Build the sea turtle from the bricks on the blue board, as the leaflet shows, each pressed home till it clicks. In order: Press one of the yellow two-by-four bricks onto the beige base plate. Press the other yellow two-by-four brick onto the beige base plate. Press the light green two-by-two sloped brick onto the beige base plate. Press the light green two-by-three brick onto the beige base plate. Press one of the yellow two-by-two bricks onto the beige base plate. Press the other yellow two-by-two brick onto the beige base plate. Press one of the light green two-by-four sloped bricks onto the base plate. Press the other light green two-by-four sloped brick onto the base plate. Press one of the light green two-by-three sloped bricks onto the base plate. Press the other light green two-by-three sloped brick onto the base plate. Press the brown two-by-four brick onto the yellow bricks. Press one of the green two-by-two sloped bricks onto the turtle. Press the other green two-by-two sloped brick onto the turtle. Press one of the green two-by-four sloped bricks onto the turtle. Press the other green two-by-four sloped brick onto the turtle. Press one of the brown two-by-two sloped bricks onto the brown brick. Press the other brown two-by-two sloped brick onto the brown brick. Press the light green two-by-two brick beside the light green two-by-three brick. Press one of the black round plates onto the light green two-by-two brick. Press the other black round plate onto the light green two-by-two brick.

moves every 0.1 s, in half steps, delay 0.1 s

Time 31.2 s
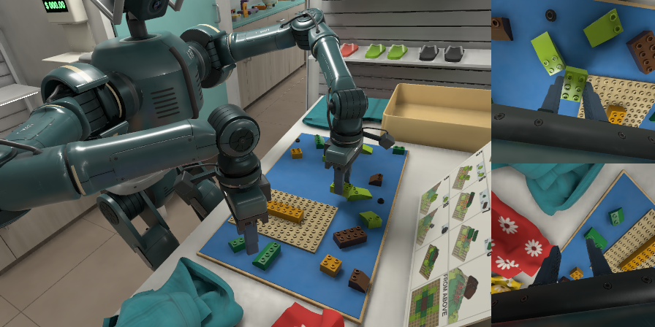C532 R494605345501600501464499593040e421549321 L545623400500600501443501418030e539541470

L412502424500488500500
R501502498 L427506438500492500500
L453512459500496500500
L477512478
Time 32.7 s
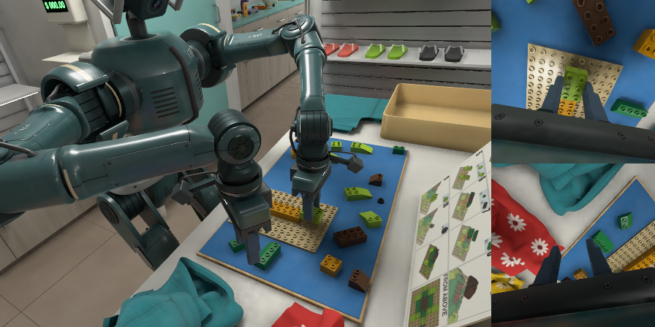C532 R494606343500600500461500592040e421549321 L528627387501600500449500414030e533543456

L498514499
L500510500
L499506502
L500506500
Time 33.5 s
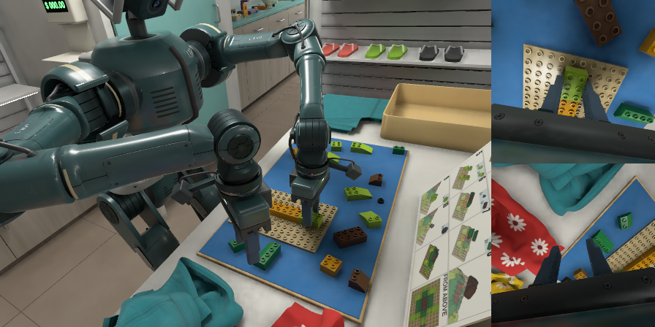C532 R493606343500600500461500592040e421549321 L528630387501600500448500414030e533545455

L500530500
L500528500
L500526500
L500516500
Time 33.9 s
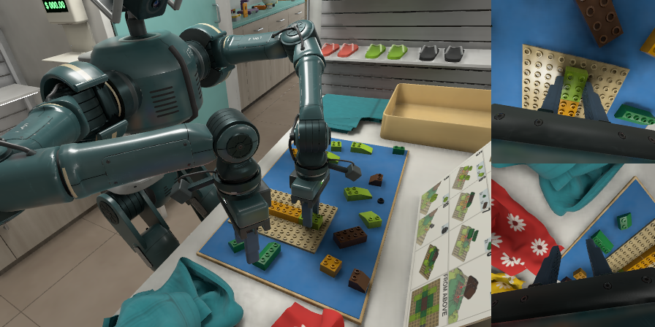C532 R493606343500600500461500592040e421549321 L528631387501600500448500414030e533546455

L500506500
L500504500
hold
hold
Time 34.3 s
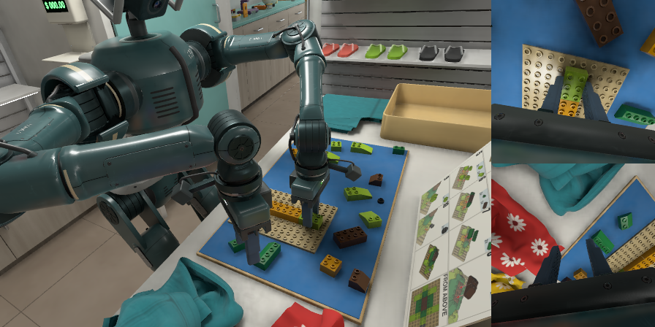C532 R494606343500600500461500592040e421549321 L528631387501600500448500414030e533545455

hold
L500500500
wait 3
L500500500500500500510
hold
hold
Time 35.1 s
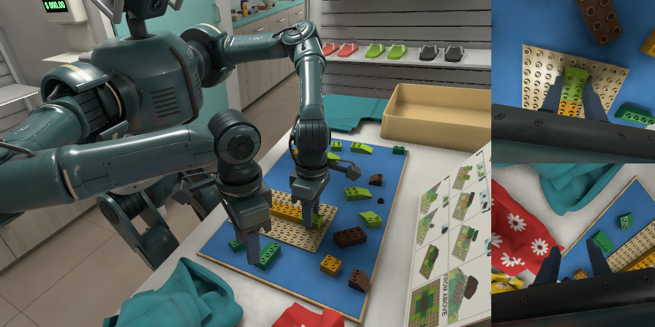C532 R494606343500600500461500592040e421549321 L528631387501600500448500414038e533545455

hold
hold
L500486500
L499468502
L500442520500510500500
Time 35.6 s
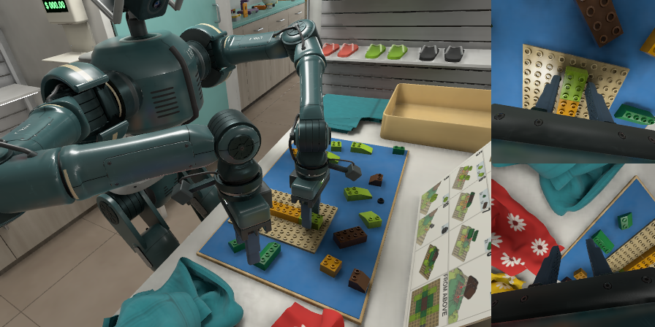C532 R494606343500600500461500592040e421549321 L528629387501600500448500414040e533544456

L501428547500522500500
L502444582500534500500
L502482615500542500500
L503506631500546500500
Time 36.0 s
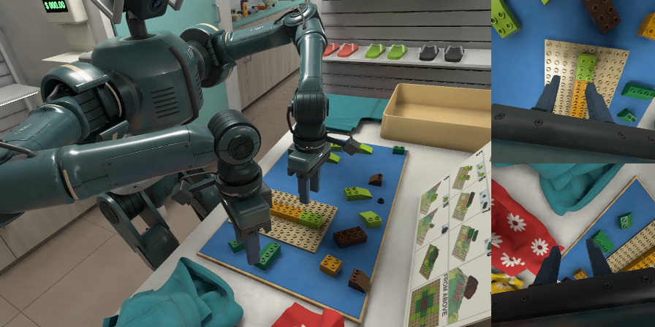C532 R494606343500600500461500592040e421549321 L528618399501600499434500425040e538535472

L504512636502546501500
L504510636503546499500e514488623
L503512638503546499500
L504510636502546501500
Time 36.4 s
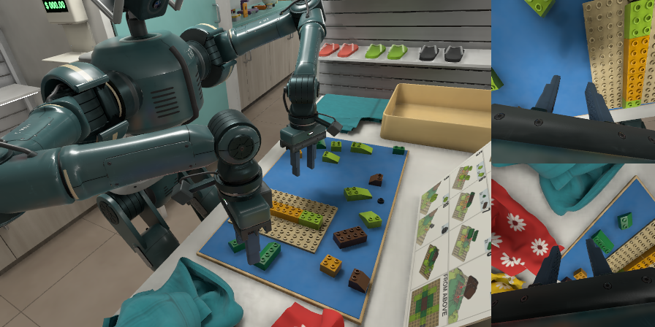C532 R494606343500600500461500592040e421549321 L529619428501600499413501451040e542533498

L504512636502546501500e488530642
L503514631502546501500e476548648
L504516625502542501500e462562645
L503520594503530499500e464552607
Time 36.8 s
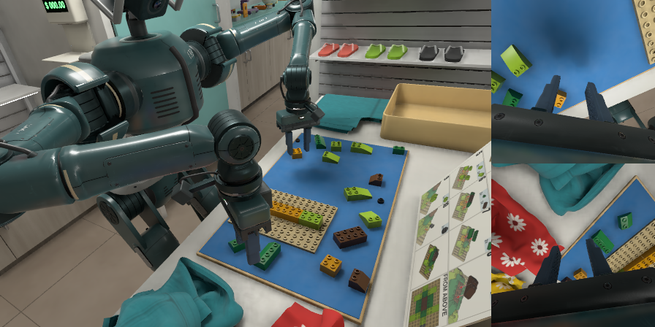C532 R494606343500600500461500592040e421549321 L529622455500600499402500482040e537542529

L502524558503518499500e475538559
L502520525e490520522
L502510510502502501500e497510507
hold
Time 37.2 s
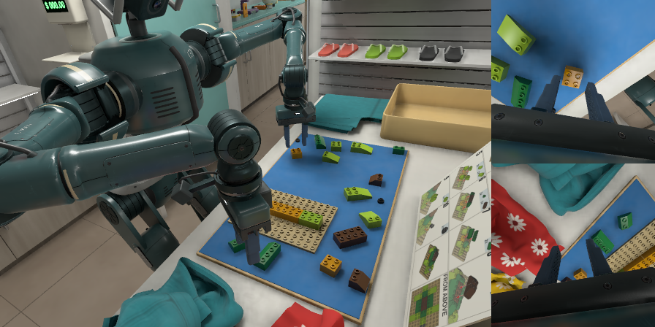C532 R494606343500600500461500592040e421549321 L530626466501600499400501493040e534547537

L500500500
hold
L500508500
L502518501502502501500
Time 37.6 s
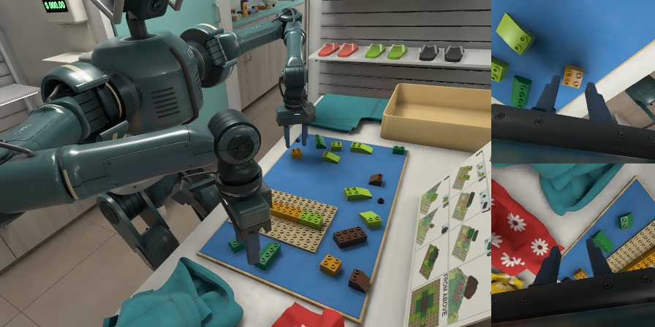C532 R494606343500600500461500592040e421549321 L530626466500600500400500493040e534547537

L502526501
L503528499
L501524498e504520495
L500518500e502518501
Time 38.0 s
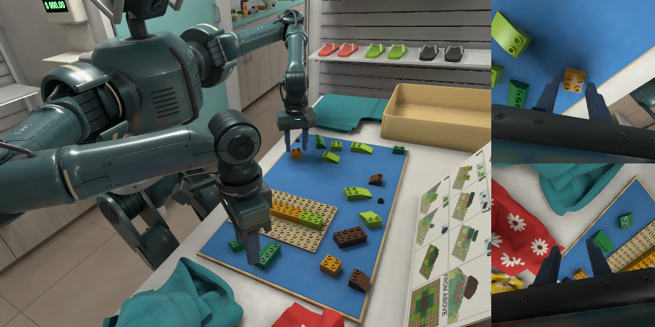C532 R494606343500600500461500592040e421549321 L530631466500600501400500494040e535550536

L500510500e500514504
hold
L500500500
hold
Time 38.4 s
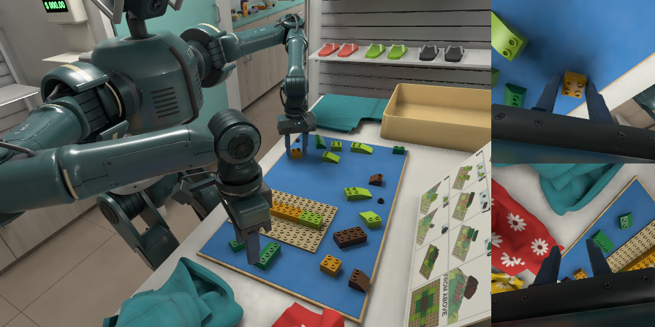C532 R494606343500600500461500592040e421549321 L530633466500600500400500494040e535552536

L500500500500500500460
hold
hold
hold
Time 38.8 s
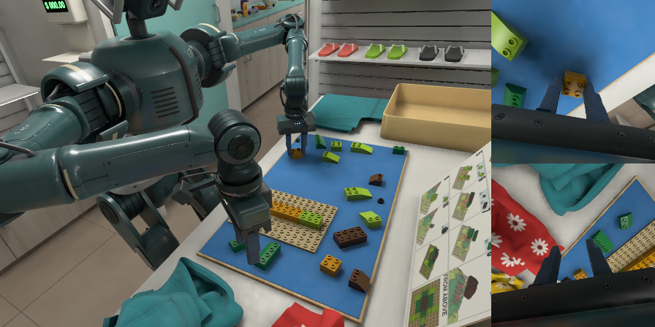C532 R494606343500600500461500592040e421549321 L530633466500600500400500494031e535552536

L500498500
L497484497500502500500
L496468489500504500500
L489458453500514500500
